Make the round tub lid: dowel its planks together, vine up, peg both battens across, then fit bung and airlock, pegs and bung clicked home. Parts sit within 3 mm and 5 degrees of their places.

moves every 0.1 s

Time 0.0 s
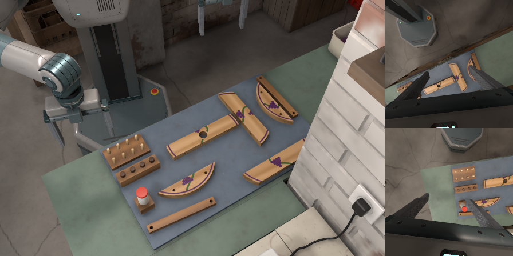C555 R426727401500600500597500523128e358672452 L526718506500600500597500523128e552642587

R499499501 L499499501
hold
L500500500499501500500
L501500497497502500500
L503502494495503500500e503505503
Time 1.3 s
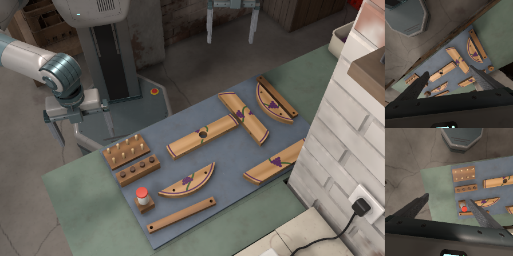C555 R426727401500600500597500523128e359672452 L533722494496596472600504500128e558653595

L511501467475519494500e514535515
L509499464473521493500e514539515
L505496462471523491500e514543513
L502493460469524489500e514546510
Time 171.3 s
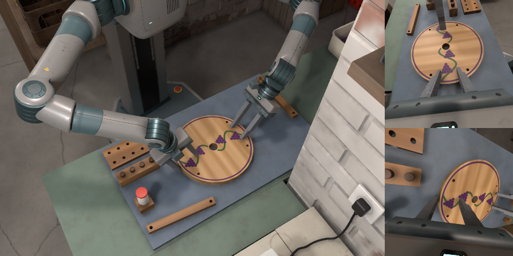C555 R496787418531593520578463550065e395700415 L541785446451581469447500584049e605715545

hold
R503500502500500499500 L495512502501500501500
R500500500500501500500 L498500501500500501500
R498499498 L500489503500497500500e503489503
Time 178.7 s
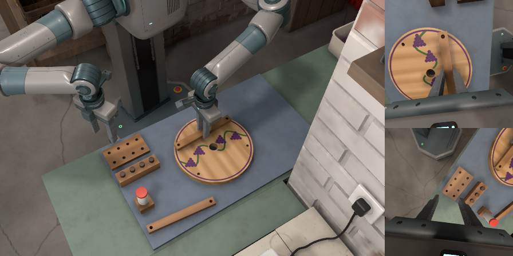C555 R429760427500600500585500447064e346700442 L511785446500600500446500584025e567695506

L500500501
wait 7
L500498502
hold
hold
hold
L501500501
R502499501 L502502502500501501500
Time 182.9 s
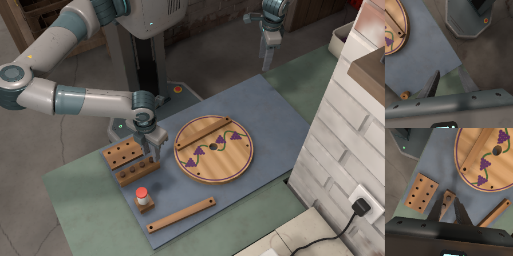C555 R466777417500600501581500441034e383690420 L569760509500600500491500600058e615681580

L509497511e501497513
L504498506500501500503e501500506
hold
hold
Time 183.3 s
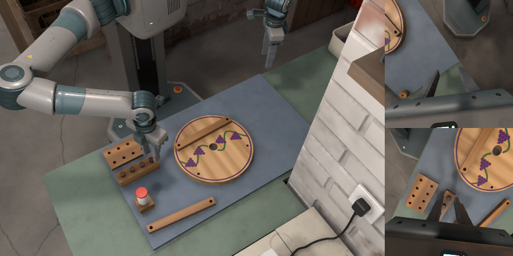C555 R466777417500600501581500441034e383690420 L571760512500600500493500600061e615681584

hold
hold
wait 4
R498506500
R498513499
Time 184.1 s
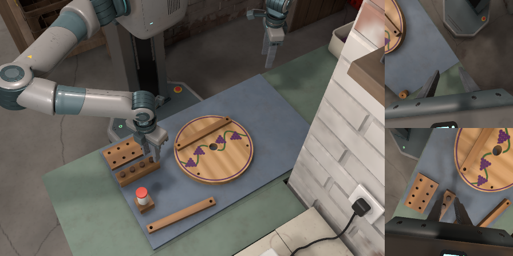C555 R466777417500600500581500441034e383690420 L571760512500600500493500600061e615681583

R498516500
R499514500
R499508501499500500500
R499504501499500500474
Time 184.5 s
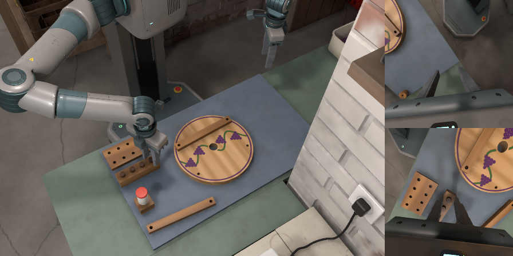C555 R466782416500600500581500441034e383692419 L571760512500600500493500600061e615681583

hold
hold
hold
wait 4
R500496501
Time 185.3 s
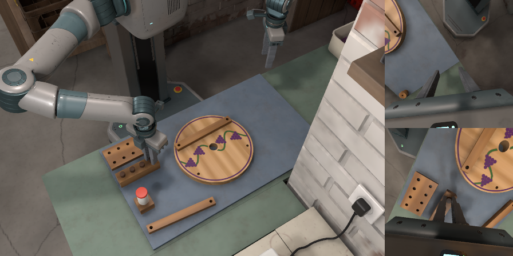C555 R466782416500600500581500441016e383693419 L571760512500600500493500600061e615681583

R500484501
R500469501
R500454502
R502446503e500477504
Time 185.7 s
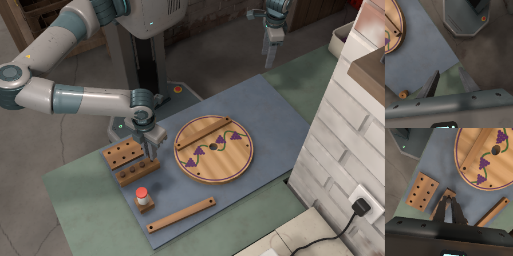C555 R466772416501600500580499441016e382690420 L571760512500600500493500600061e615681583

R510450508e510475501
R522460515e523477496
R540475527e544479490
R556488537e562482486
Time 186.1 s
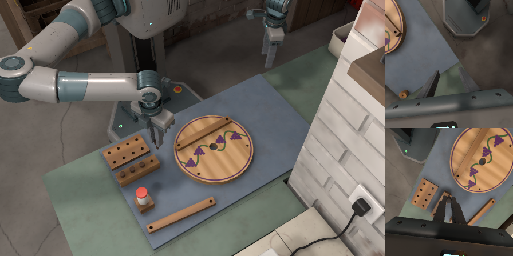C555 R474760422500600500581500441016e387682420 L571760512500600500493500600061e615681583

R568496545e577482486
R573500549e585484490
R575501550e589486495
R574501550e590489501
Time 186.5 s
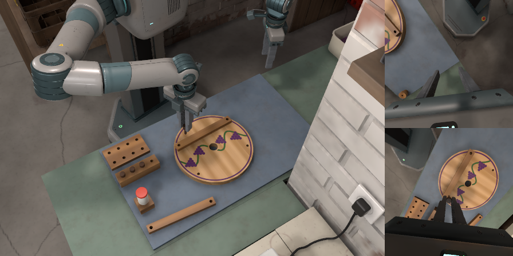C555 R498760437499600499581500441016e414676416 L571760512500600500493500600061e615681583

R572501549e587492506
R569501548e583495511
R564501543e576498514
R557502539e567500516
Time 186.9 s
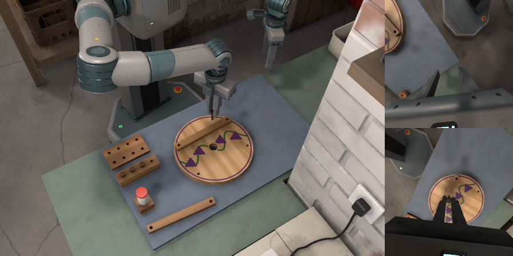C555 R521761452499600500580500441016e442673419 L571760512500600500493500600061e615681583

R547509532
R536517525
R522524515
R511526508
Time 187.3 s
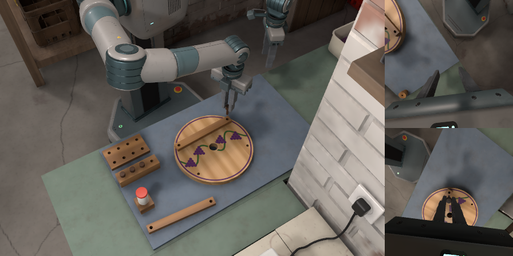C555 R532766459499600500581500441016e458676423 L571760512500600500493500600061e615681583

R503523503
R500516501
R499509501
hold
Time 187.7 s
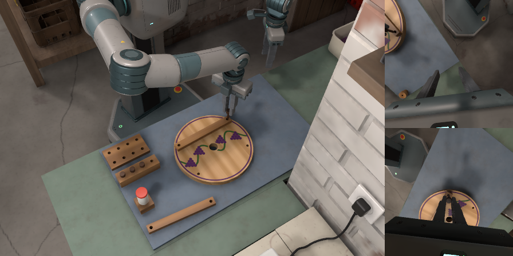C555 R533772460500600500581500441016e460680423 L571760512500600500493500600061e615681584

hold
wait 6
R498499499
hold
hold
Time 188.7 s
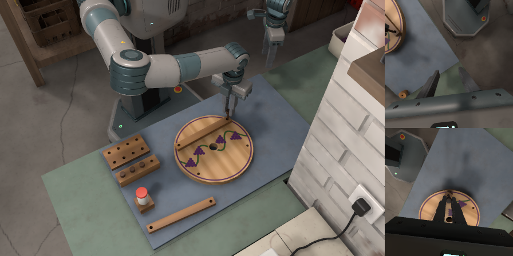C555 R533772460500600500581500441016e460680423 L571760512500600500493500600061e615681584

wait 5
R499500501
R498501501
R498504501
R498507501
R498509500
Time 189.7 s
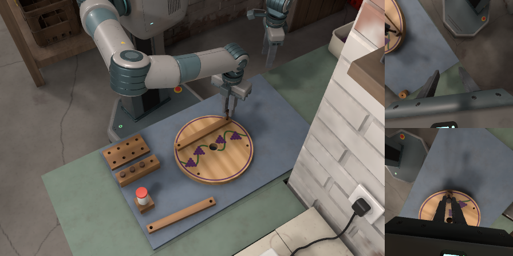C555 R533773460500600500581500441016e460681423 L571760512500600500493500600061e615681583

R499510499
R499510499
R499510500
R498513500500500501500
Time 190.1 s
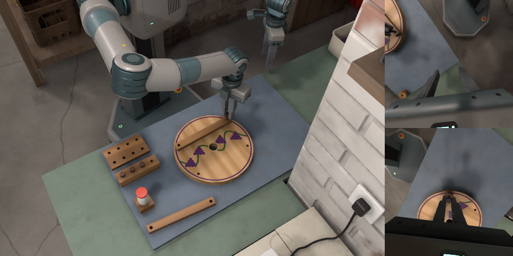C555 R533777460500600500581500441016e461683422 L571760512500600500493500600061e615681583

R497518500e507510501
R496521500
R496522501500500501500
R496520501
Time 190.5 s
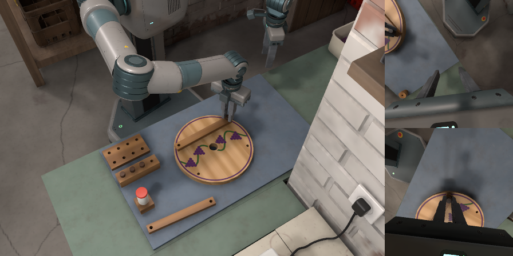C555 R533781460500600500581500441016e462685422 L571760512500600500493500600061e615681583

R496515500
R496513500
hold
hold
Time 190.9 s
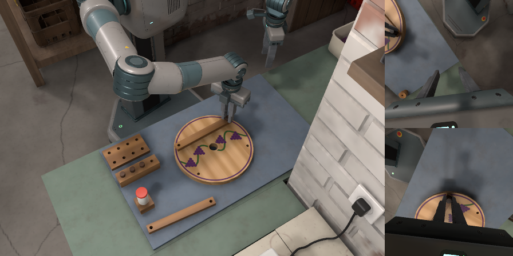C555 R533782460500600499580500441016e462686422 L571760512500600500493500600061e615681583

hold
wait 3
R497505500
R498501500500500500500
R499499500
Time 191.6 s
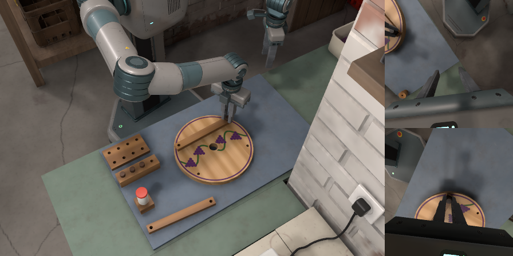C555 R533782459500600500581500441016e462686422 L571760512500600500493500600061e615681583

R499499500500500500514
hold
hold
hold
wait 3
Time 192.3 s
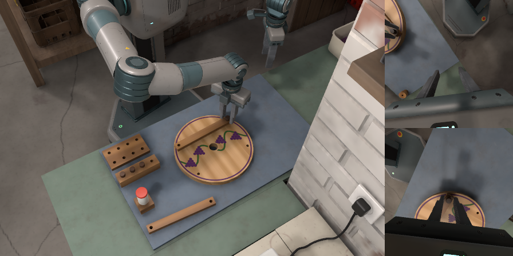C555 R533782459500600500581500441030e462686422 L571760512500600500493500600061e615681583

hold
R499497501
R498487500
R497475499
R491467495
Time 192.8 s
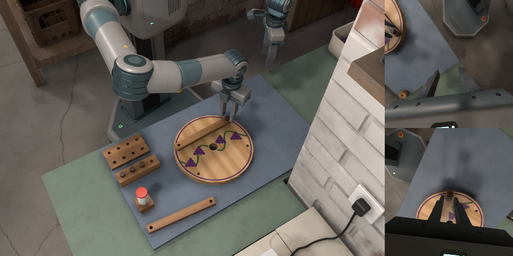C555 R532778459500600500580500441030e461684422 L571760512500600500493500600061e615681583

R482467490
R466476480e461485490
R451486470e445492485
R440494462e432498483
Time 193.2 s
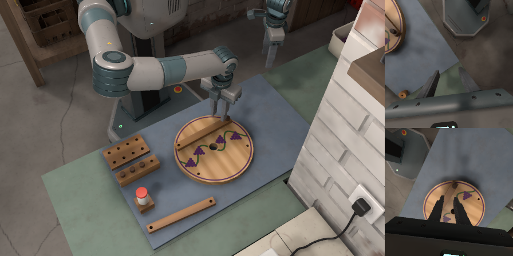C555 R521770452500600500581500441030e450679420 L571760512500600500493500600061e615681584

R433498458e423503484
R431499457e421506488
R430499457500500501503e420507493
R430499457e420509498
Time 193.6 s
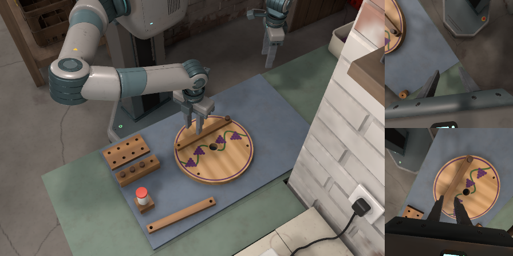C555 R499770438500600500581500441033e423680415 L571760512500600500493500600061e615681584

R431500458e421512502
R434500460e427511507
R439500462
R445502466
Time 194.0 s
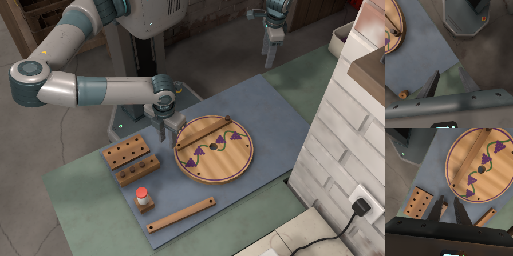C555 R478770424500600500581500441033e397683417 L571760512500600500493500600061e615681584

R451504470
R458508475
R464511478
R471512482e474508508
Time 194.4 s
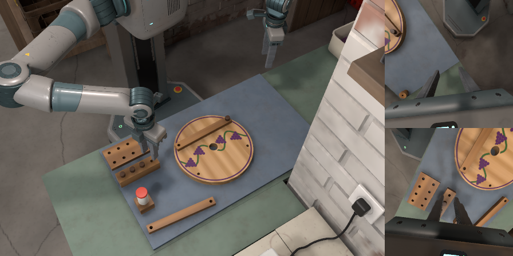C555 R464773415500600500581500441033e382688421 L571760512500600500493500600061e615681584

R476511486
R483508490500500500500
R488505494
R493503497
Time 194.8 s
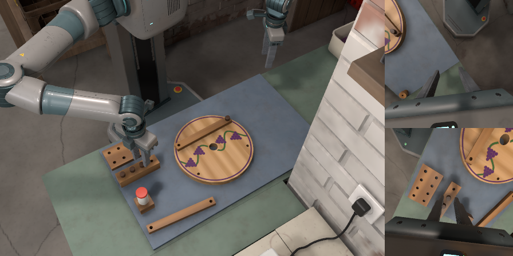C555 R458776412500600500581500441033e376691423 L571760512500600500493500600061e615681583

hold
hold
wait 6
R501499502
hold
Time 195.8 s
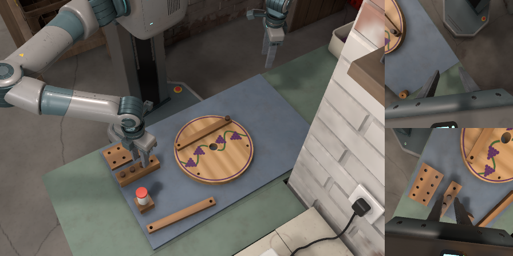C555 R458776412500600500580500441033e375691423 L571760512500600500493500600061e615681583

hold
hold
hold
R500506501
R501514501
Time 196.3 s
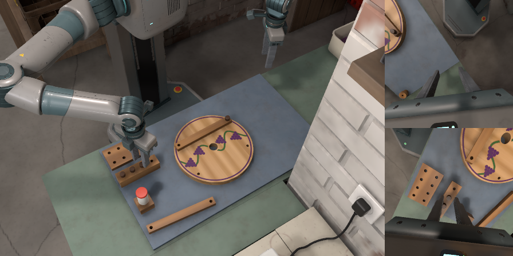C555 R458777412500600500581500441033e376691423 L571760512500600500493500600061e615681583

R501517502
R500514502
R500508501
R500503501499501500475
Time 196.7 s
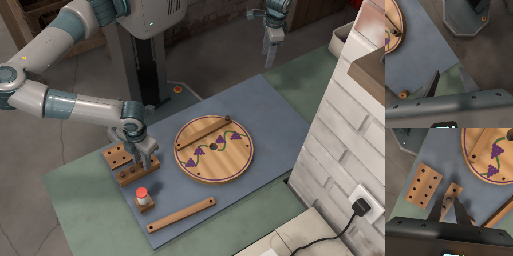C555 R458782412500600500581500441033e377693422 L571760512500600500493500600061e615681583

hold
hold
R499499501500500500500
hold
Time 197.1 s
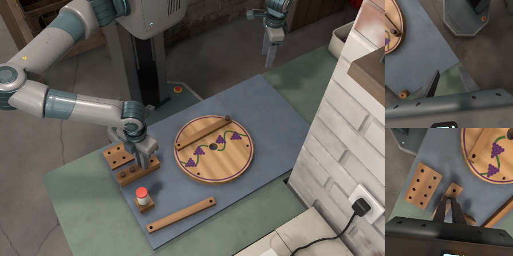C555 R458782412500600500580500440016e377693422 L571760512500600500493500600061e615681583

hold
hold
hold
R500497501
R500485501
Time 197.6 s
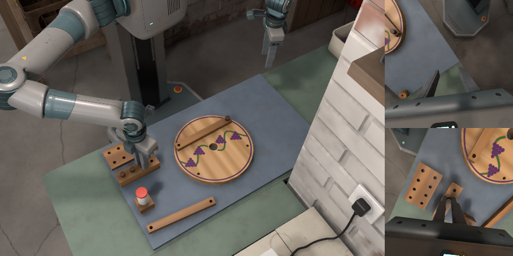C555 R458782412500600500580500440016e377693422 L571760512500600500493500600061e615681583

R500469501
R501453502
R503445503e499480503
R511450509e510478499
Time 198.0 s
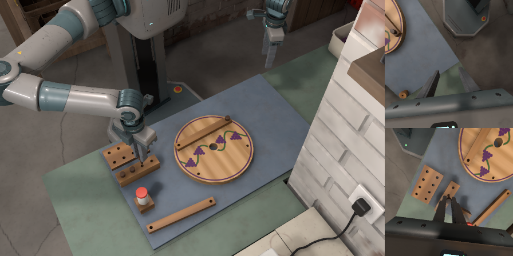C555 R459768412500600500580500440016e375689423 L571760512500600500493500600061e615681583

R522461516e520476495
R538477526
R551490535
R557498539
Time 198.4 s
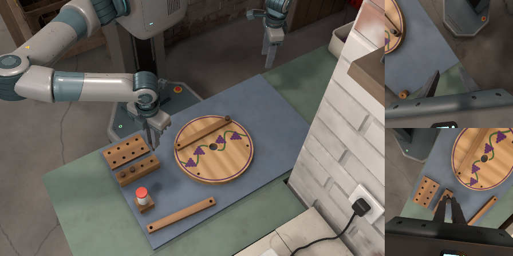C555 R471760420499600500580500440016e385682421 L571760512500600500493500600061e615681583

R556503539e562486486
R547510533e554492489
R537518526e545500491
R523524517e531508493
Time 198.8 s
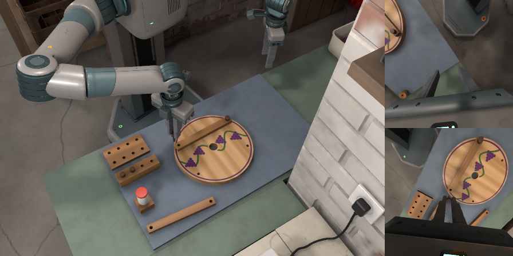C555 R487764431499600500580501440016e404679417 L571760512500600500493500600061e615681583

R512526510e519510495
R504523504
R501517502
hold
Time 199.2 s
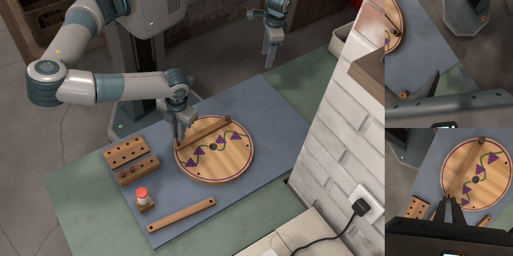C555 R489772432500600500580500440016e408682415 L571760512500600500493500600061e615681583

R499504501
hold
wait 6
R499499500
hold
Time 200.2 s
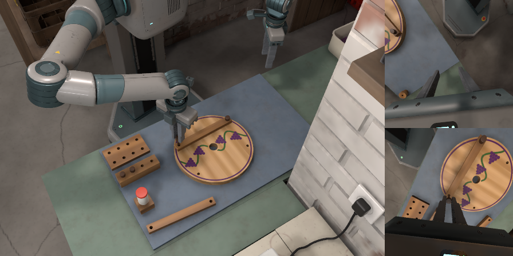C555 R489772432500600500580500440016e408682415 L571760512500600500493500600061e615681583

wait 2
R500499501
R501500502
R501502502
R501505502
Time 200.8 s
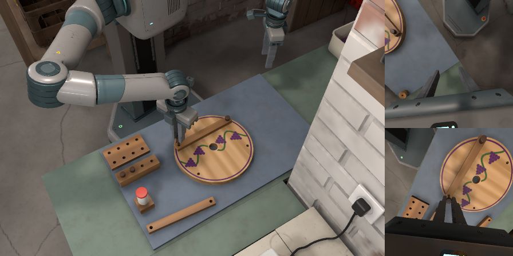C555 R489773432500600500580500440016e409682415 L571760512500600500493500600061e615681583

R500507501
R500507501
R499505500
R499504500
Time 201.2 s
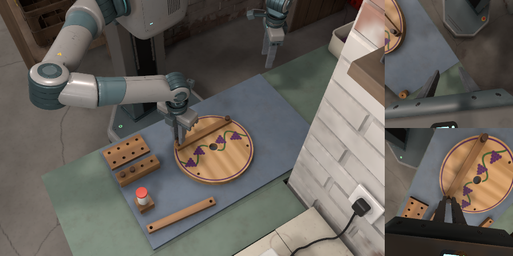C555 R489775432500600500580500440016e409684415 L571760512500600500493500600061e615681583

hold
R500502500
R500504500
R499507500
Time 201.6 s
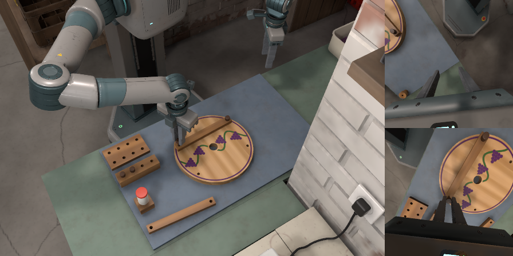C555 R489776432500600500580500440016e409684415 L571760512500600500493500600061e615681583

R499512501
R498517501
R497520501501500500500
R497521501
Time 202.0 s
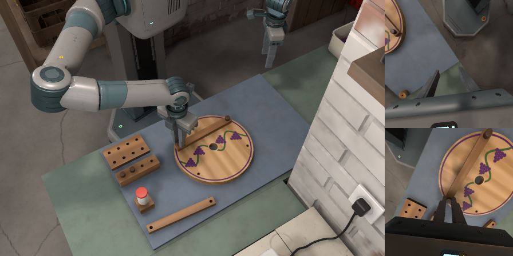C555 R489780432500600500580500440016e410686414 L571760512500600500493500600061e615681583

R497519501
R497515501
hold
hold
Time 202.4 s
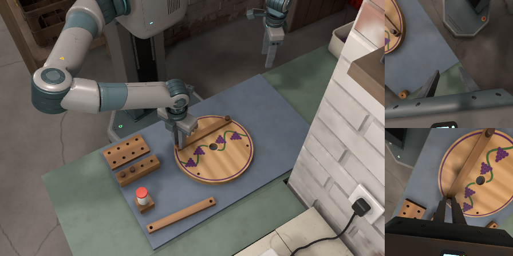C555 R489782432500600500580500440016e410688414 L571760512500600500493500600061e615681583

hold
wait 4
R498505501
R499500501500500500500
R499499501
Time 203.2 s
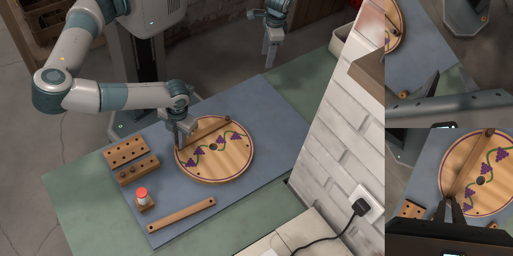C555 R489782432500600500580500440016e410688414 L571760512500600500493500600061e615681583

R499499501500500500514
hold
hold
hold
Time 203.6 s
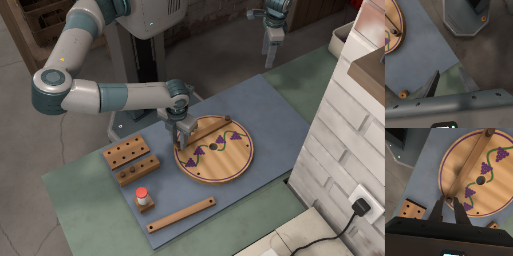C555 R489782432500600500580500440030e410688414 L571760512500600500493500600061e615681583

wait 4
R500497500e502497500
R500487500e500492501
R499475498e499485503
R497473493500503500500e493487503
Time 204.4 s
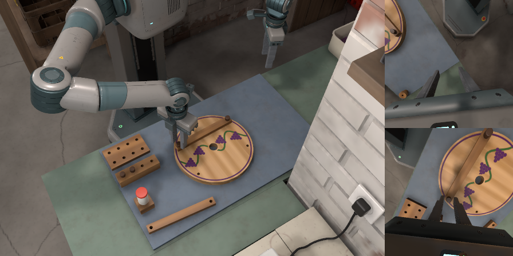C555 R489779432500600500580500440030e409686414 L571760512500600500493500600061e615681583

R494478485500506500500
R492492469500512500500
R491503452500516500504
R494511437500519500500
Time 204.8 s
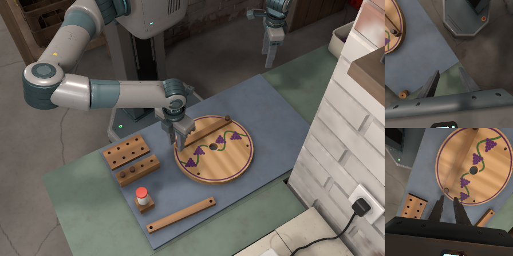C555 R487774423500600500573500432035e405685415 L571760512500600500493500600061e615681583

R497514427500519500500e502511498
R502513425499518500503
R506511427499516500505
R508509434499514500500
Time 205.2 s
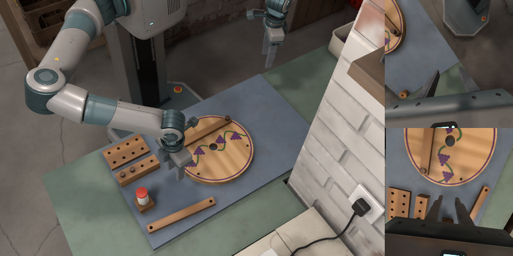C555 R487779399500600501558501418039e406688414 L571760512500600500493500600061e615681584

R509507440498512500500
R509506448498510500500
R509505455498508500500
R508504463499506500500
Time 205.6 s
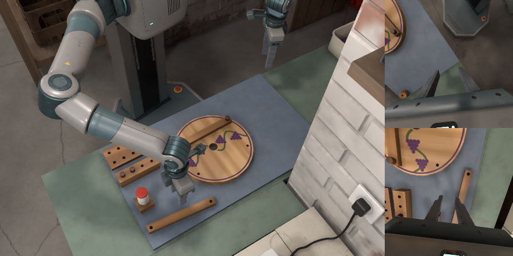C555 R490781380500600501547501412039e414692413 L571760512500600500493500600061e615681583

R506503471499505500503
R505502479
R503500485499503500500
R502499491
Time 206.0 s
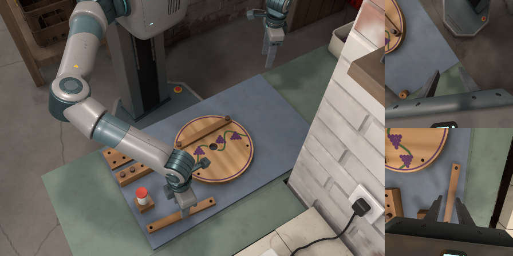C555 R492783372500600501543501410042e420694413 L571760512500600500493500600061e615681584

hold
hold
hold
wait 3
R499511501e505504500
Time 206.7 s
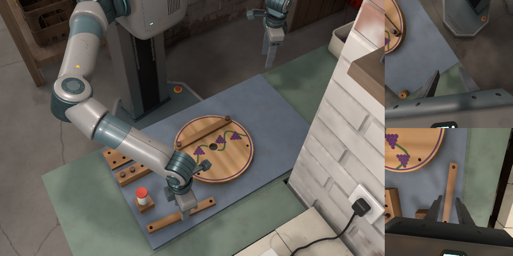C555 R492783371500600500542500409042e421694413 L571760512500600500493500600061e615681584

R498523500
R498527500
R499522500
R500513501
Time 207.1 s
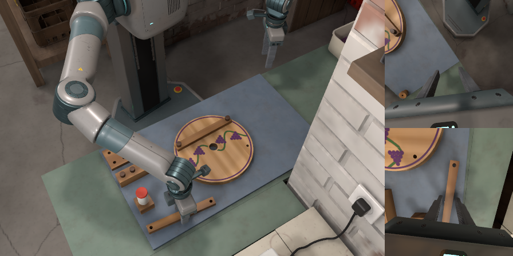C555 R492790370500600501542501409042e422697413 L571760512500600500493500600061e615681583

R500506502499500500472
hold
R499499501
hold
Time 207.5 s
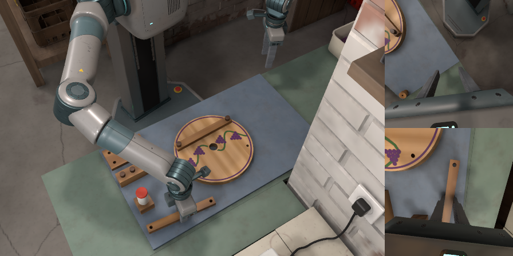C555 R492792370500600500542500409025e422698412 L571760512500600500493500600061e615681583

hold
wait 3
R500496501
R500484501
R501470503
